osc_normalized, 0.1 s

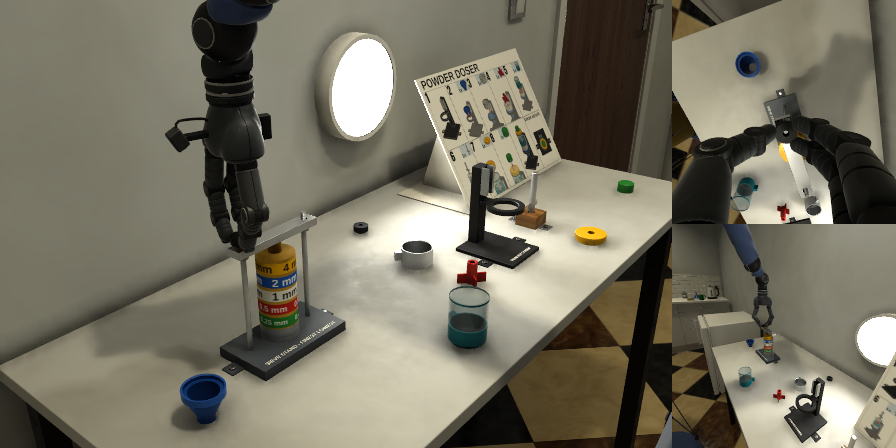R 742 88 207, 1 0 -100, 97 -23 1, 18, tips 0 -21 176, 15 19 178, -15 19 177. Base. Camera -2 564 604, 69 -60 -41, -66 -75 -2

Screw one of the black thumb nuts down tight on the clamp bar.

[0.000, 0.002, -0.002, 0.000, -0.001, -0.313, 0.96, 0.000, 0.000, 0.000, 0.000, 0.000, 0.000, 0.000, 0.000, 0.000, 0.000, 0.000, 0.000]
